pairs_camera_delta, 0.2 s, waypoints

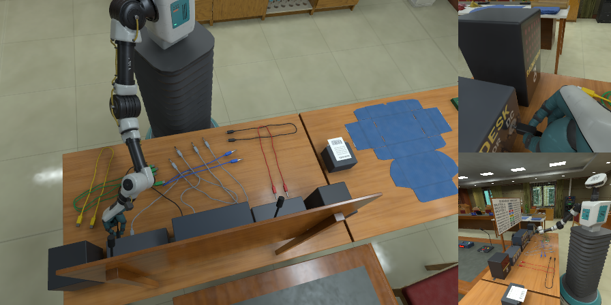R -434 312 1124, 8 89 45, -97 17 -18, 2, tips 16 35 124, 16 59 125, 7 45 63, -10 43 56, -22 42 51. Base. Camera 1231, 8 -45 -89

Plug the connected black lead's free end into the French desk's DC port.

position x=+1 y=+2 z=-2 rotation rx=-0.1 ry=+0.0 rz=+0.0 grip=-1 thumb thumb_x=+4 thumb_y=+28 thumb_z=-13 index index_x=+6 index_y=-28 index_z=-13 middle middle_x=+0 middle_y=+0 middle_z=-1 ring ring_x=+0 ring_y=+0 ring_z=+0 little little_x=+0 little_y=+0 little_z=+0 | base forward=+0 left=+0 turn_left=+0.0
